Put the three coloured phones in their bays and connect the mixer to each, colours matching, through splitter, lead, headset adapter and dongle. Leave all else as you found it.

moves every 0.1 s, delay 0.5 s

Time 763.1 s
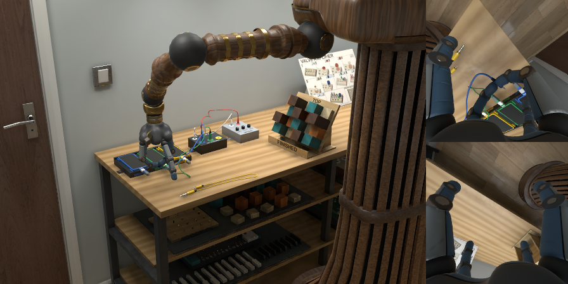C523 R721666810500600500407500462195t500390679i609500679m500609679r391500679e800605742 L445716689500600498419499441002t500510663i615500677m500489663r384500677e482587613

hold
L501499500
hold
hold
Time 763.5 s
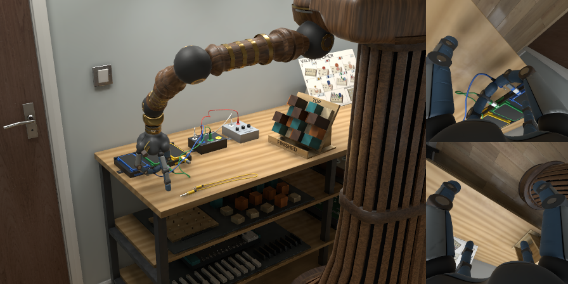C523 R721666810500600500407500462195t500390679i609500679m500609679r391500679e799605743 L441723692493599510418500443002t500510663i615500677m500489663r384500677e485595607

hold
hold
hold
hold
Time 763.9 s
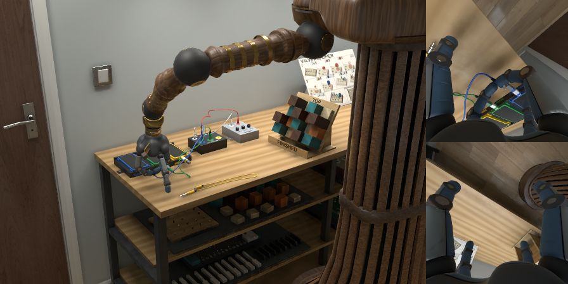C523 R721666810500600500407500462195t500390679i609500679m500609679r391500679e799605743 L440725693493599510418500443002t500510663i615500677m500489663r384500677e485597608

L501498500
hold
L501499499
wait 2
Lt500492493m497511491r501500500
Lt500494495m497509493
L501502500m497508495
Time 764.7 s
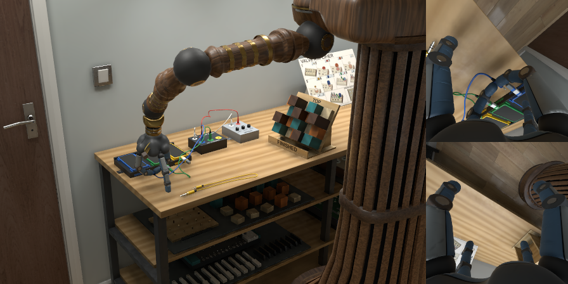C523 R721666810500600500407500462195t500390679i609500679m500609679r391500679e800605743 L441724693493599510418500443002t500510663i615500677m500489663r384500677e485597608

L500505501t501495496m498506495
L500506501501499500500t501496497m498506496r499500500
L501506501i502500499m498505496r498500500
L501506501t501497497i503500498r496500499
L500506501i505500498m498505497r495500498
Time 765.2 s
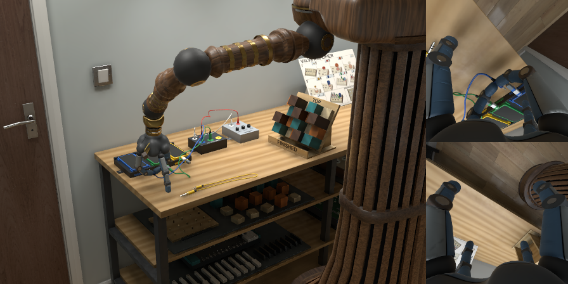C523 R721666810500600500407500462195t500390679i609500679m500609679r391500679e799605743 L441725693493599510418500443002t500510663i615500677m500489663r385500677e485597608

L500506501500499501500i506500497r495500497
L500506501i506500497m499504497r495500497
Li505500498r495500497
L501501499t500497498i504500498r496500498
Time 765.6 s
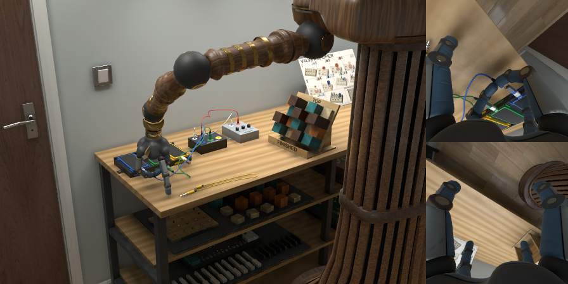C523 R721666810500600500407500462195t500390679i609500679m500609679r391500679e799605743 L440728694493599511418501442003t500510663i616500677m499488663r383500677e485600608

Li503500498
Lr498500499
Li502500499r498500499
hold
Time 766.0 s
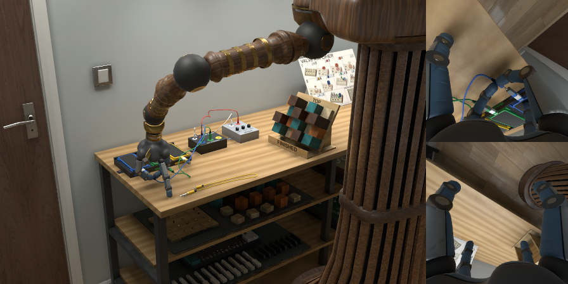C523 R721666810500600500407500462195t500390679i609500679m500609679r391500679e799605743 L440730694492599511419500441003t500511663i622500674m499488663r377500673e484602609

hold
L499499500500504500500
L497500500500507500500
L497501501500505500500
L499501502500502500500i501500499m500504497r499500499
hold
